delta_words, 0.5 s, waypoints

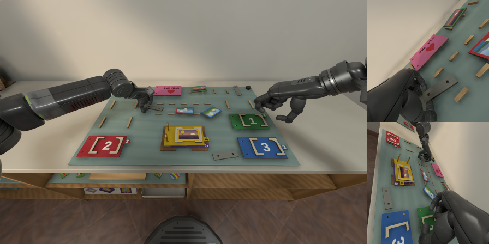R 266 274 264, 0 100 -1, -76 0 64, 18, tips 17 24 106, 17 70 108, 6 44 74, -10 40 66, -21 39 59. L -176 415 461, 0 100 0, -24 0 -97, 16, tips 17 -25 107, 17 -69 108, 6 -43 74, -10 -40 66, -22 -39 60. Base. Head 0 36. Camera 420, 0 75 66, 100 0 0

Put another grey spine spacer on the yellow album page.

R right 0 open 1t500500500i500499500m500500500r500500500l500500500 L right 0 tipaway 0 close 7t501496500i501507499m500500499r500500499l500500499 B500500500
